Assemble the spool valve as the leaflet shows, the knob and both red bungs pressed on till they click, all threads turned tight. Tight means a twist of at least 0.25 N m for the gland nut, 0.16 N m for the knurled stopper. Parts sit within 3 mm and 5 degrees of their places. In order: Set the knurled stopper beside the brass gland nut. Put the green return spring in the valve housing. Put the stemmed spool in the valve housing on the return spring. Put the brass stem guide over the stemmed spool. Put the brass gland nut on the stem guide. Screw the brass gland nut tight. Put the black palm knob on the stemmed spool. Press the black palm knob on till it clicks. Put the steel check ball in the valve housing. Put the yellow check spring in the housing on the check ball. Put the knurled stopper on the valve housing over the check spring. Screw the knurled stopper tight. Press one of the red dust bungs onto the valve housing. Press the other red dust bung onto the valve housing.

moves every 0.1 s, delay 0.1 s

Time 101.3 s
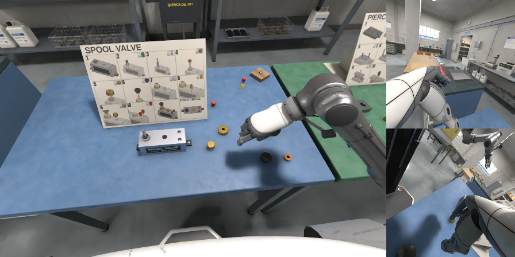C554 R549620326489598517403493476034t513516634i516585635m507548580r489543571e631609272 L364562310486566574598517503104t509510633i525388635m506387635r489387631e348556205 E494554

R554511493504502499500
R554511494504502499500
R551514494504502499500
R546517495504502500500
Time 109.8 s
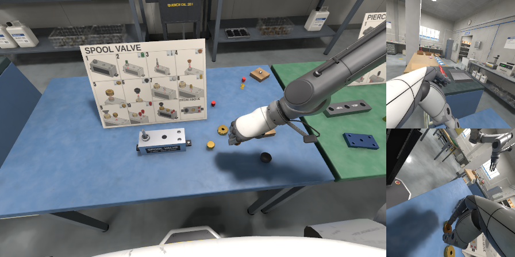C554 R530620327488596527405496469012t515531635i517568636m507549569r489547561e600495319 L364562310486566574598518503104t509510633i525388635m506387635r489387631e348556205 E494554

R450489504500497501500t500507498m500499502
R451488504500497501500t500508498i501491498m500500501
R452488503500497501500t500510498i501490497m500501499r500500499
R452488503500497501500t500511498i502489497
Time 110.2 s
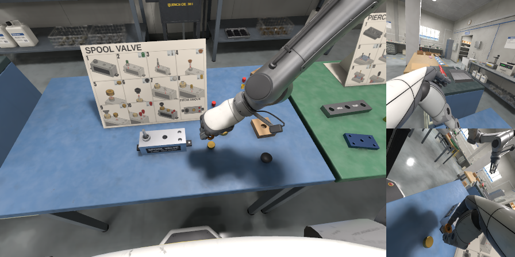C554 R509616329487596526406496465011t515531634i517568636m507548570r489546563e578490325 L364562309486566574598518503104t509510633i525388635m506387635r489387631e349556205 E494554

R451489504500497501500t500512497i502488496m500500498r500501498
R451489504500497501500t500514496i502487496m500500499
R451488504501497501500t501514496
R451488504501497501500t501514496e456494496
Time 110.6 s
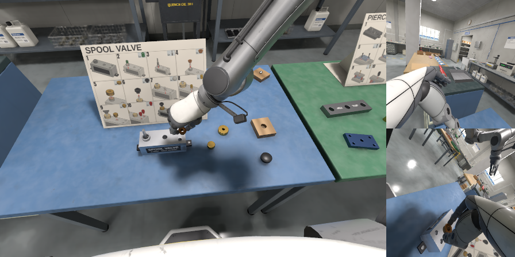C554 R486611331486596525408496461011t515531634i517567635m507548568r489547561e558487326 L364562309486566574598518503104t509510633i525388635m506387635r489387631e349556205 E494554

R451489504500497501500t500514496e458496495
R453493503500497501500t500513496
R456497504501497501500t500513496
R469503503t500513496
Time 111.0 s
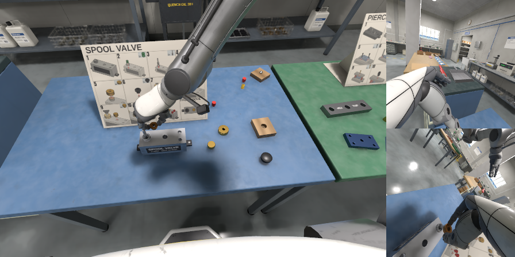C554 R465608334484596524410496457011t515531634i517567635m507548568r489547561e541487324 L364562310486566574598518503104t509510633i525388635m506387635r489387631e349556205 E494554

R484508501500499501500t500514497
R495506500t500514497m500500499
R500502500t500509498i502491497
Rt499506499i501494499m499500500
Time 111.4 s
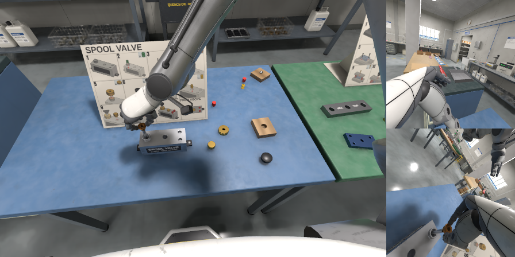C554 R460611334484596524410496456011t515531634i517567635m507548568r489547561e537490325 L364562309486566574598518503104t509510633i525388635m506387635r489387631e349556205 E494554

Rt500506499m500500502r500499501
Rt499507499m500500503r500499502
Rt500507498
Rt500507498
